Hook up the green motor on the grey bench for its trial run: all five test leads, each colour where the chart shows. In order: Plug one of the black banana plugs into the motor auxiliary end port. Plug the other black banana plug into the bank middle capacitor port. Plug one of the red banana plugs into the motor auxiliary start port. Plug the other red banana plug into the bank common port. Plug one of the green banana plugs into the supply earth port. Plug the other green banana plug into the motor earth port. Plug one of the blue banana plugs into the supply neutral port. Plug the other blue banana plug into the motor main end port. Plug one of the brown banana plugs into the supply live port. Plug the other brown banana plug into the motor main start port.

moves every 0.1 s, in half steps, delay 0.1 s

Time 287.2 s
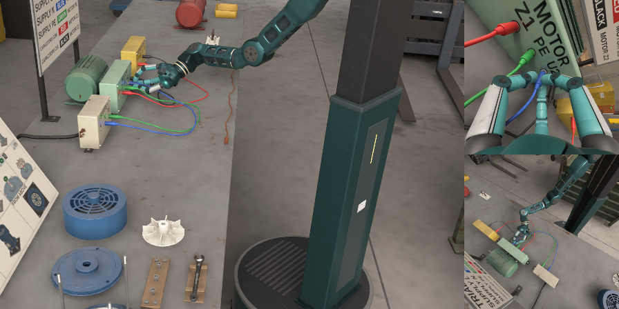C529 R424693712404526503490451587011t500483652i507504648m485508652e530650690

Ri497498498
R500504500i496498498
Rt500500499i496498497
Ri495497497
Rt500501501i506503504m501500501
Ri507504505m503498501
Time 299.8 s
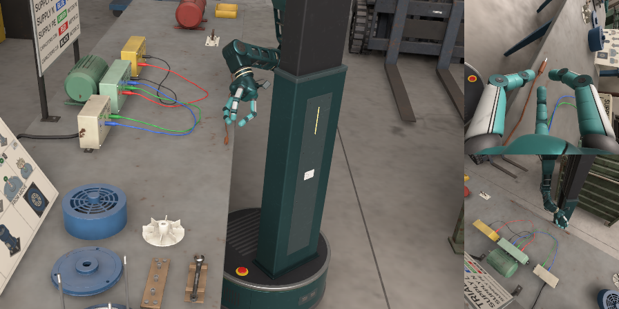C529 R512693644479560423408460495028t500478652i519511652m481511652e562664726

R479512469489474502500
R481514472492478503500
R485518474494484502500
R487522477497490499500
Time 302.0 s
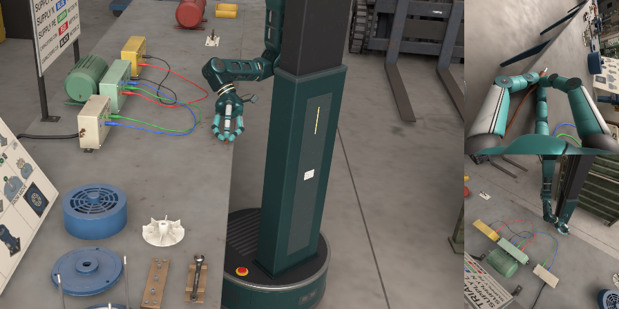C529 R507702633496553415412457478004t500486651i503502646m488507651e548668716

R501484502499502503500
R500480500498502508500t500507497i500500501m509494495
R501480502499504513500t500505498i502501502m507495497
R503478501497506517500
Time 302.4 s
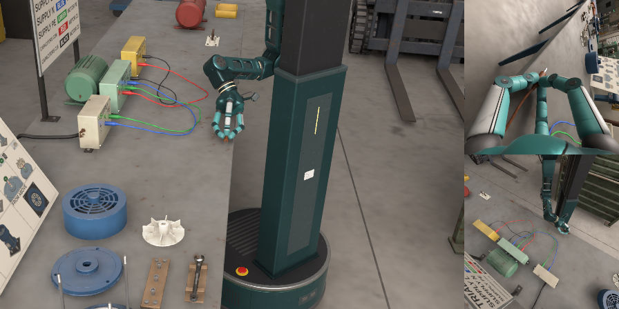C529 R507699633492552415414453479004t500486651i503502646m488507651e550667717

R502474499495508521500t500504498i504502502m505497497
R503472501496508522500t500503499i504502502m503497498
R500474500496508519500m503497498
R482484495498514511500m504497498
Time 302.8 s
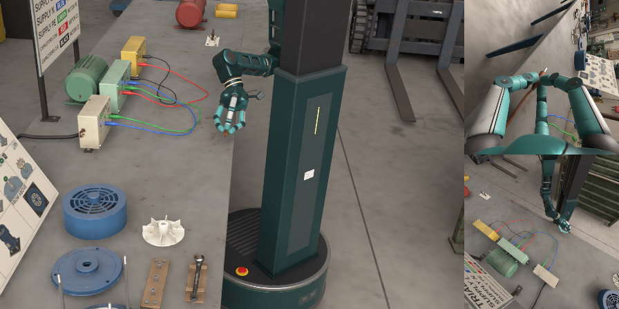C529 R507693633480548414421440485008t500485652i507504648m488507651e555666722

R463494489498520501500t500504498m505497498
R451496485499526496500
R446496484503530493500
R443496483504532492500
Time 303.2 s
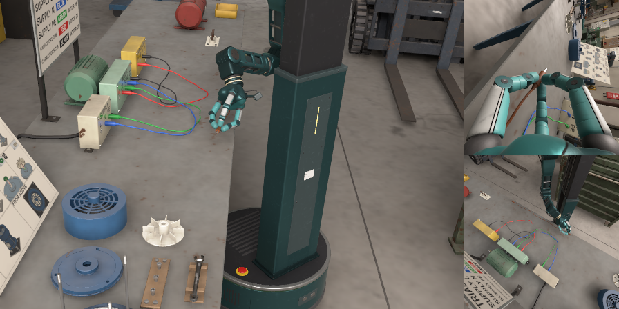C529 R500692631468547418421439497008t500485651i507504649m488507652e553667721

R442496482503534491500
R442494482503534491500
R442494482505534489500
R442496482505536489500
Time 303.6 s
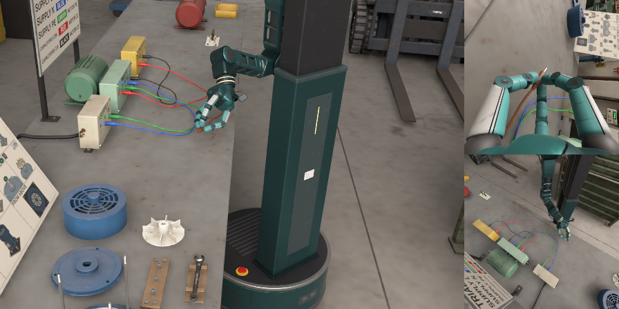C529 R485691627450553431418445518008t500485651i507504649m488507652e544668713

R442494482503536491500
R443494483500534493500
R441494484498534494500
R442496482497534495500
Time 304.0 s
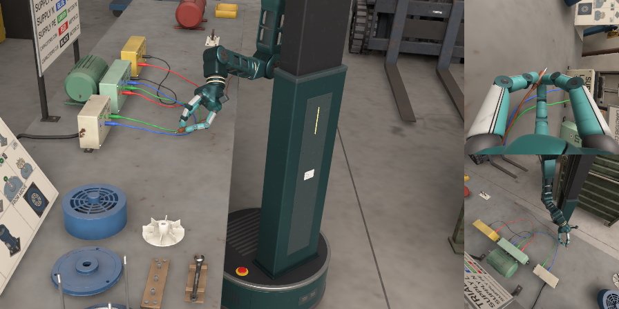C529 R473690624439557446421450536008t500485651i507504649m488507652e538668707

R442496482495534496500
R442496482494534499500t500505498i498499499m506495496
R442496482494534502500t500506498i497498499m508494496
R443496483495534503500t500508497i495497498m509493495
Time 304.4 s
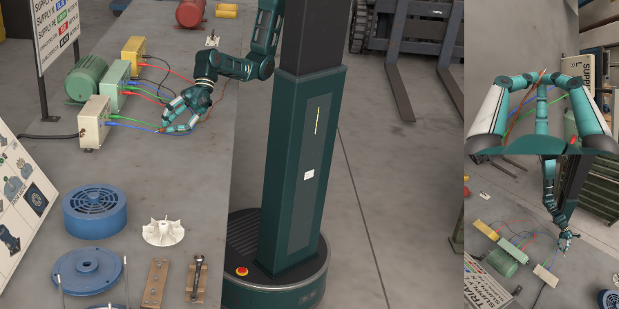C529 R459689621428558461432453557008t500485651i507504649m488507652e531666700

R443498483493532504500t500509496i495497497m510493494
R439500485493534504500t500510495i495497497m512492493
R441500487493534504500m512491492
R442502486495532503500m512491492
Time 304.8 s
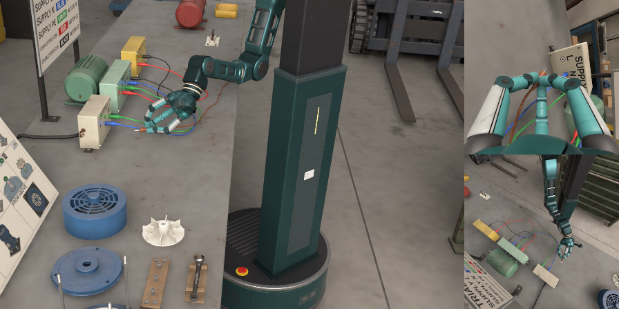C529 R444689617418554482454455576003t500486651i502501647m488507652e524663690

R446504488497530502500m512491492
R451504492496526501500i498499499m512492493
R458506495497522499500t500510495m512492493
R463508499499514498500m512491493
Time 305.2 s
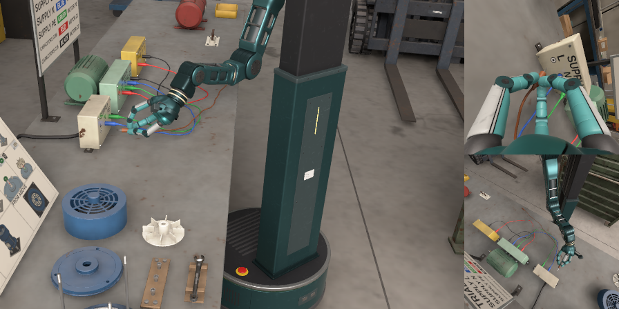C529 R432690615415553498472457586003t500486651i502501647m489507651e517658681

R468506500499506498500m512491493
R482504502t500508496i501500500m510493494
Rt500506497i502501501m507494495
Rm507494495
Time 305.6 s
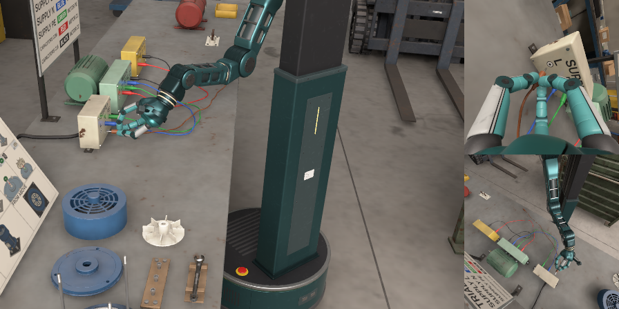C529 R427691615416553502476458587003t500486651i503502647m489507652e514656679

Rt500505498i503502502m505495497
R500500500t500504498i503502502m504496498
R493500500501502502500m504495497
R486500500m505495497
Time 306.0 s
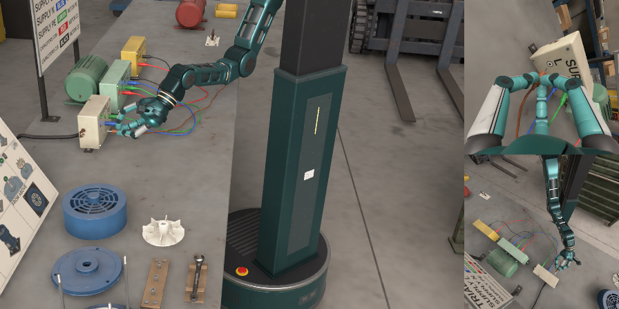C529 R427691615415553502476458587006t500486652i505503648m488507652e514656679

R486500500500502500500m505495497
R488502501500502500500m504495497
R490500500m504495497
R493498500m504495497
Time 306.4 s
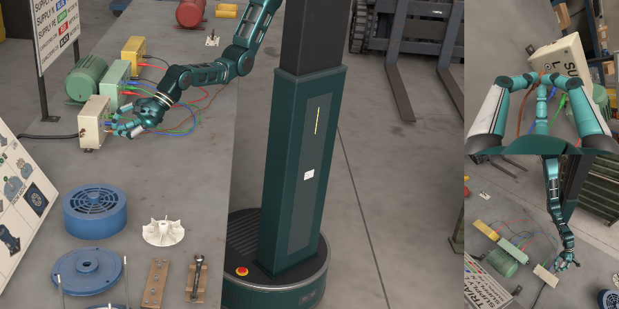C529 R424691616415553504478457588007t500486652i506504649m488507652e512655678

R493500500m504495498
R493500500m504495498
R493500500m504495497
R496500501m505495497
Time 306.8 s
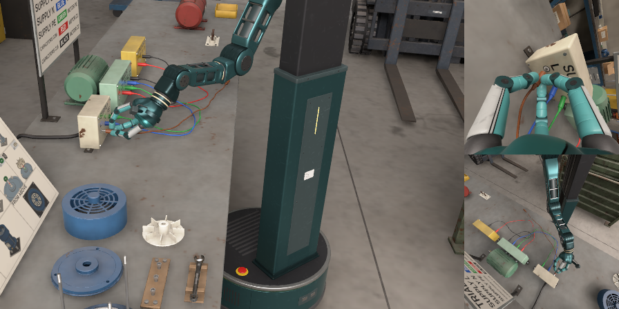C529 R422691615415553504478457588007t500486651i506504649m488507652e511654677

R494498502m505495497
R493500500m504495498
R493500500t500506498i499499499m506494497
R491500501t500507497i497498498m508493496
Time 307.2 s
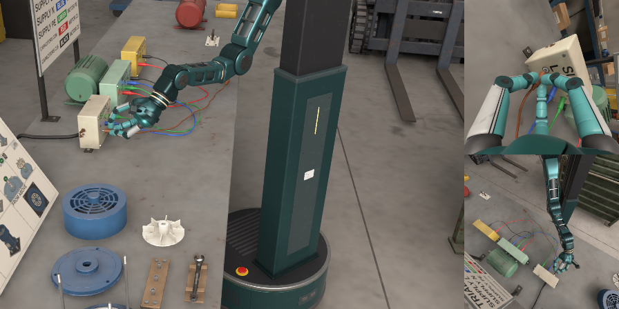C529 R421691615415553504477457588007t500486651i506504649m488507652e511654677

R489498502t500508496i496497497m510492494
R488498501t500509495i495497497m511491493
R488498501t500510495i495497497m512490492
R490500500t500508496i497498498m510492494
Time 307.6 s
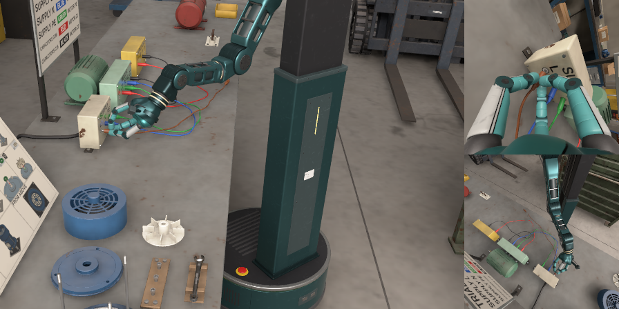C529 R421691615415553504477457588003t500487651i503502647m488507651e510653677

R493500500t500503499i499500500m503497499
Rt500499500i501501500m499500500
Rt500498500i502501501m499501500
Rt500498500i503502501m498501500
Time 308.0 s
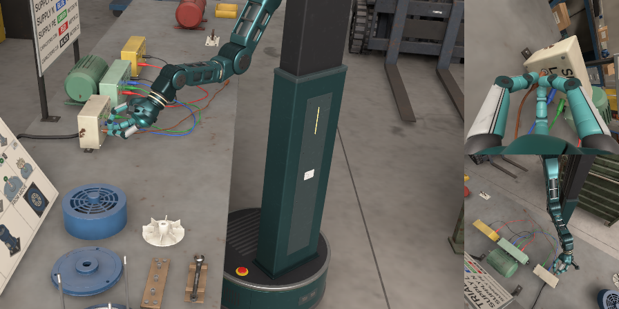C529 R420691616415553504477457588005t500485651i502501646m487507652e510653677

Rt500498500i503502501
hold
hold
R503500501499500503500
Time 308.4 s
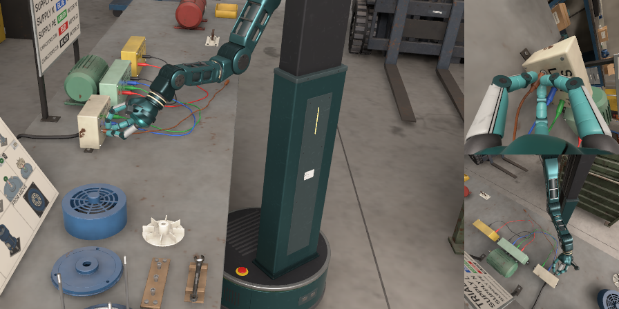C529 R419691616415553504478457588010t500483651i505503647m486508652e509653677

R506504501500500510500i503502501m499500500
R508508502501500519500t500499500i507504503m499501500
R507510500501500526500i507504503
R507512500501500530500t500499501
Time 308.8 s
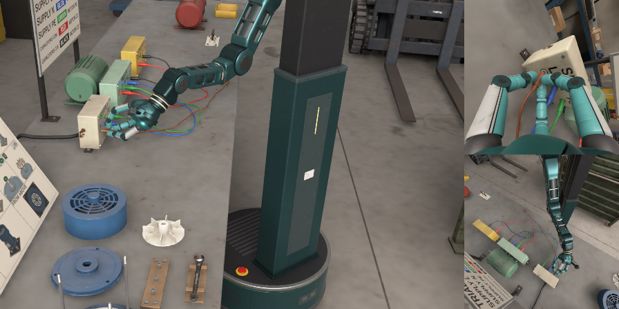C529 R420692616411546504481456588012t500483651i508505648m485509652e512654678

R507512500501498531500i503502502
R506510501501498526500i503502502m499501501
R504506499501500516500
Rt500499500i502501501
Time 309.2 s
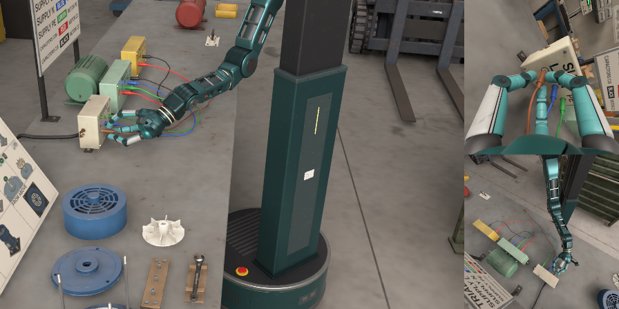C529 R421694616403525504491452587019t500482652i514508652m484509652e516657679

hold
hold
hold
Rt500501500i499500500m502499500
Rt500505500i496498500m505497500
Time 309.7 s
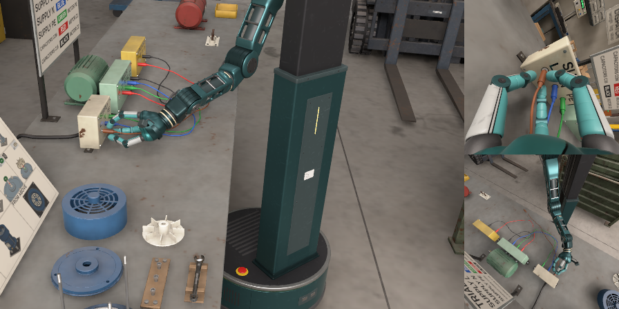C529 R421694616403524504492451587020t500481652i515509652m484509653e516657679

hold
Rt500505500i496498500m505497499
Rt500505500i496498500m505497499
Rt500503500i499500500m501499500
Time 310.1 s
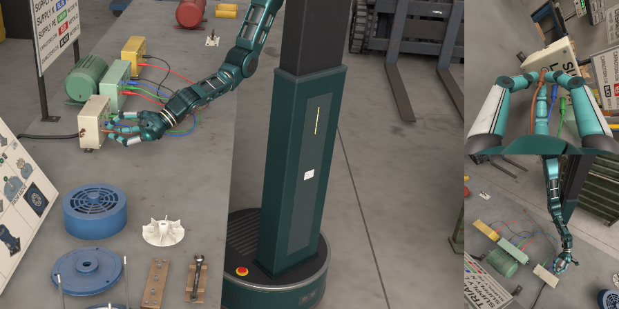C529 R421694616403524504492451587011t500486653i512507653m488507653e516657679

Rt500506497i491495495m509495495
Rt500515491i480489487m520488486
Rt500523485i471483477m529483476
R500500500
Rm528484478
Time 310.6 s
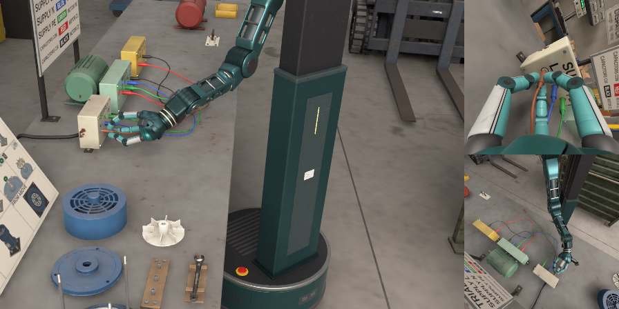C529 R421694616403524504492451587007t500488652i510506652m490506652e516656679

Ri473484479
R500500500
R496500501
R491500501
R487500502
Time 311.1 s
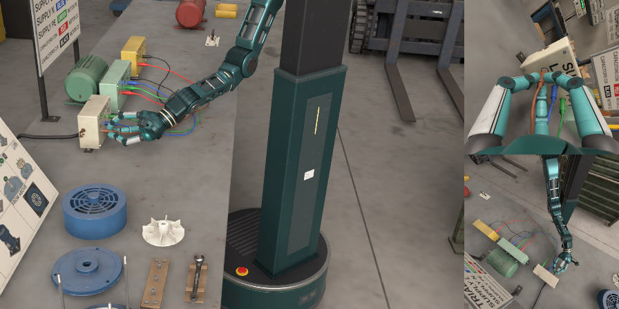C529 R421694616403524504492451587006t500488652i510506651m490506652e516656679

R481500501
R477498501
R472498502
R468500502
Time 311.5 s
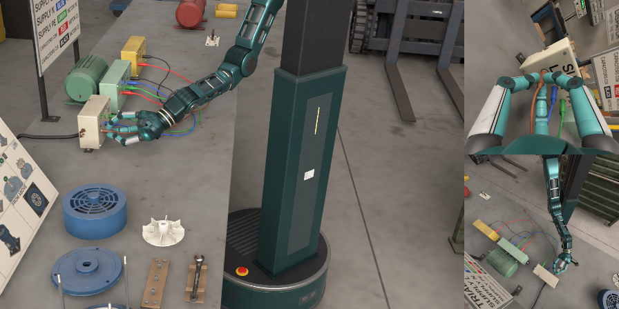C529 R419693616403524504492451587006t500488651i510506651m490506651e514655678

R469500501
R471500503
hold
R478500503
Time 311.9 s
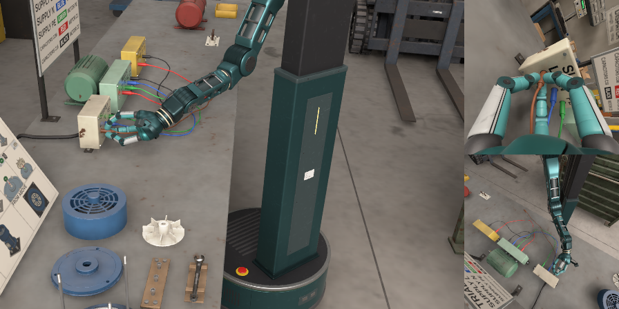C529 R419694616403524504491451587006t500488651i510506651m490506651e514655678

R491500501
R498500501
R503500501
R506500501
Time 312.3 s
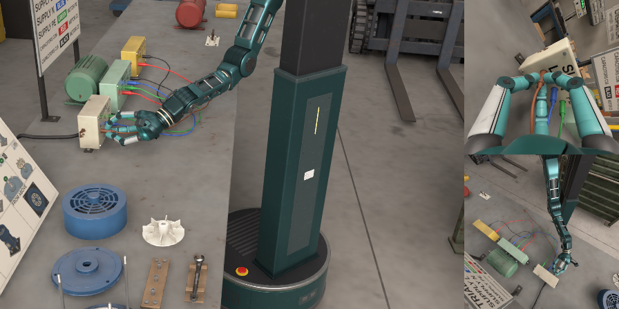C529 R419694616403524504492451587006t500488651i510506651m490506651e515656678

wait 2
R501500502t500521487i474485480m527485479
R498500501t500512492i483490488m517490487
Rt500499499i499499498m501499498
Rt500491501i508505501m492505501
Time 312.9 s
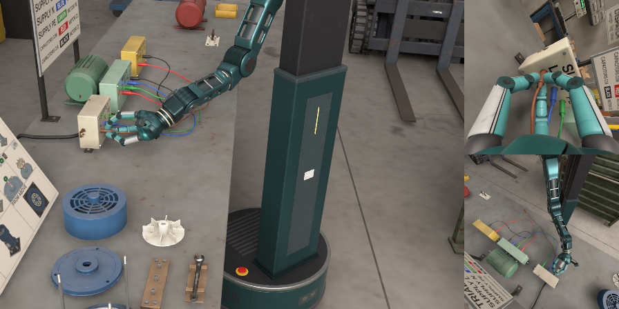C529 R419694616403524504492451587007t500488651i510506651m490506651e515656678

R502496499t500491501i509505501m491505501
R503488501t500492502i509505502m491505502
R506480501t500497501i504502501m496502501
R510476500t500500501i501500500m499500500
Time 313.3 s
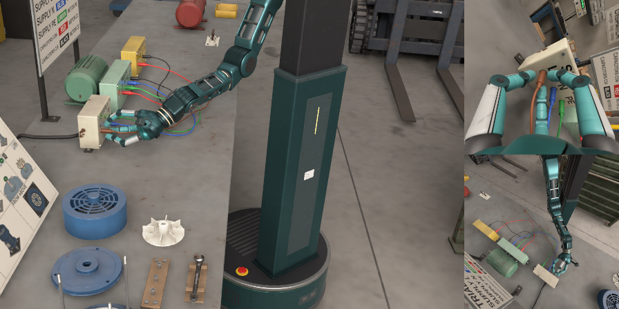C529 R420692616403524504492451587027t500478653i519511652m481511652e516656679

R518468502t500505498i495497498m506497498
R527464508499502498500t500502500i498499500m502499500
R539462522496510498500t500504499i497498499m503498499
R549466540495520496500t500506498i494496497m506496497
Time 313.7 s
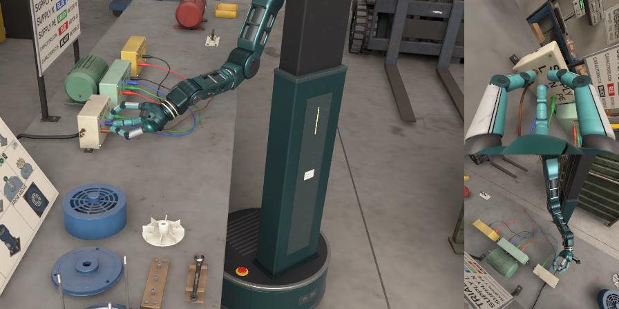C529 R423686617403525504492452587021t500481652i517510651m484509652e519658681

R553476556494526494500t500499500i500500501m499501501
R553488568493530490500t500497501
R553496575492534488500m496502502
R552498576491534487500
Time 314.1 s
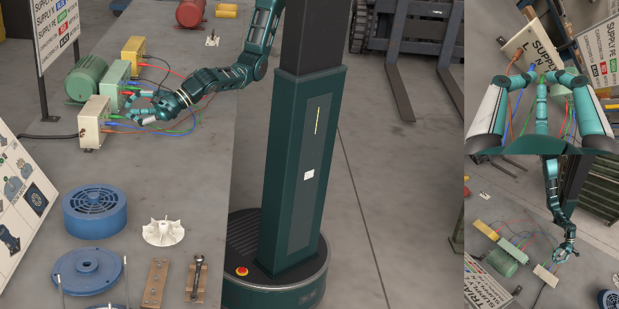C529 R436681630408532522507457590021t500481652i516509652m484509652e528663689

R550500577491534487500
R550500577489534488500
R548500578489534488500
R549500580491534487500
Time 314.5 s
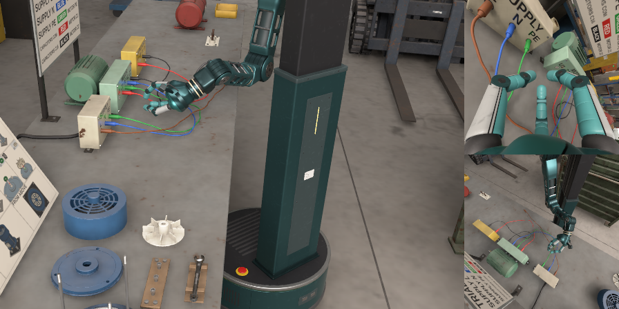C529 R447681646417541538522461590022t500480653i517510653m483510653e532665694

R551500579489534488500
R550500577489534488500
R549502576490534490500
R548502578493534493500
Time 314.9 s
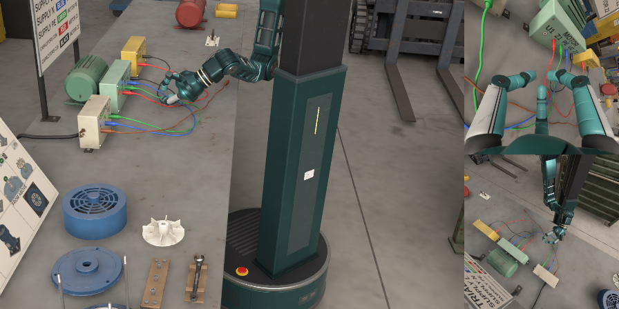C529 R458681663433553553540466585022t500480653i517510653m483510653e536667701

R549500580494534494500
R550500577496532493500
R548502578497532495500
R549502580498534497500
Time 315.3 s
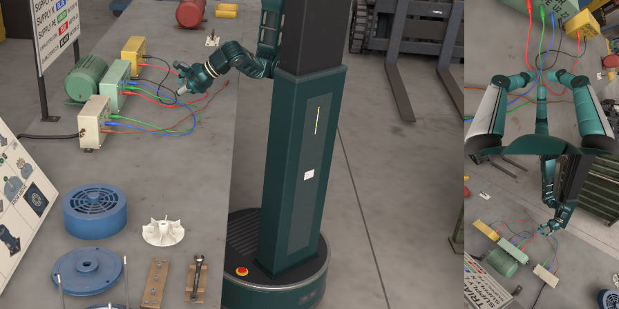C529 R470681681450559563558468575022t500480653i517510653m483510653e541668709

R550500577498532497500
R549500576501532497500
R548502578502532496500
R548502578502532496500
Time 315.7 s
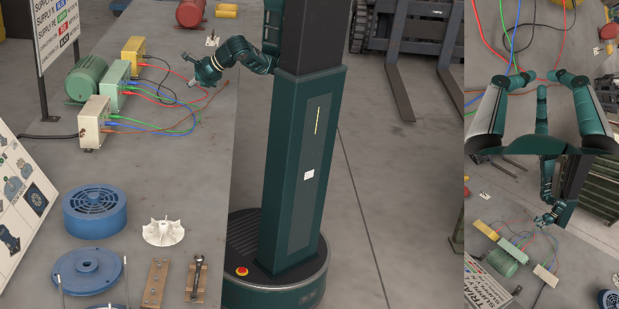C529 R483682700471561573575467558022t500480653i517510653m483510653e548667719

R550500577501532497500
R550502577499532496500
R547506577500530493500
R543512575500530493500
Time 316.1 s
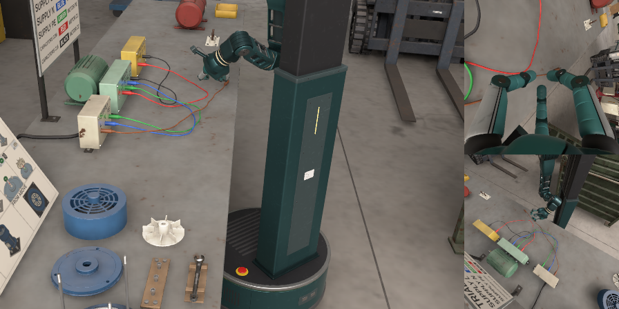C529 R493682716488562577584465541022t500480653i517510653m483510653e553666725

R535520563499526496500
R525528551498520497500
R515532536498514497500
R507532522499508498500
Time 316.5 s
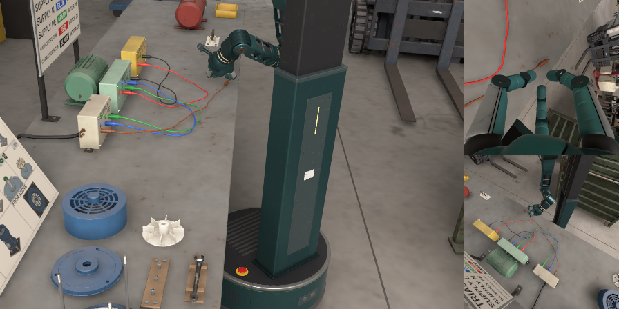C529 R501686730506564577589462524022t500480653i517510653m483510653e563664728

R501518509
R499506503500500500500
hold
hold
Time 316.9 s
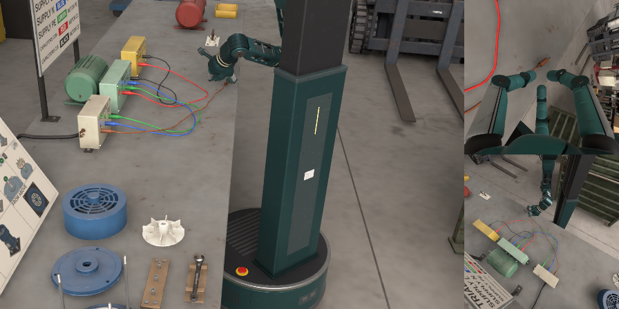C529 R502691733510564576590461521022t500480653i517510653m483510653e566663727

R501504512503504501500t500498500i502501500m498501500
R502508525507508500500t500497500i503502500
R504512534511512498500t500498500m498501500
R504516538512514497500
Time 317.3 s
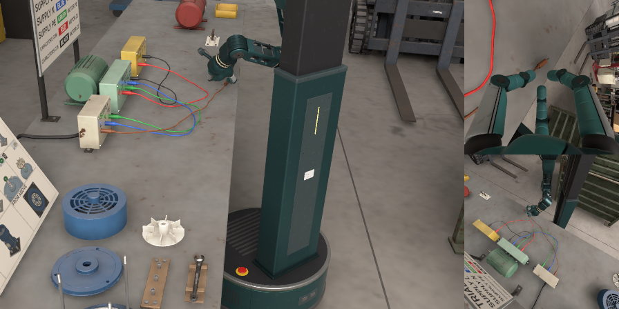C529 R503692736512562578590461517025t500479653i518510653m482510653e567663726

R502518539512514497500
R503520537512514497500
R504522534509510499500
R504524527
